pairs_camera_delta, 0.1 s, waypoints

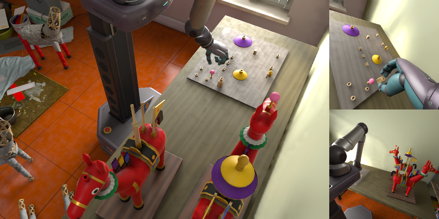R 227 -216 1204, 0 58 82, 100 -5 4, 25, tips 15 27 124, 24 67 125, 6 67 125, -10 41 66, -21 39 60. Base. Camera 1672, 0 -58 -81

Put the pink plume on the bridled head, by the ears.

position x=+1 y=+18 z=+40 rotation rx=-0.1 ry=-1.7 rz=-2.3 thumb thumb_x=+0 thumb_y=+0 thumb_z=+0 index index_x=+0 index_y=+0 index_z=+0 middle middle_x=+0 middle_y=+0 middle_z=+0 ring ring_x=+0 ring_y=+0 ring_z=+0 little little_x=+0 little_y=+0 little_z=+0 | base forward=+0 left=+0 turn_left=+0.0
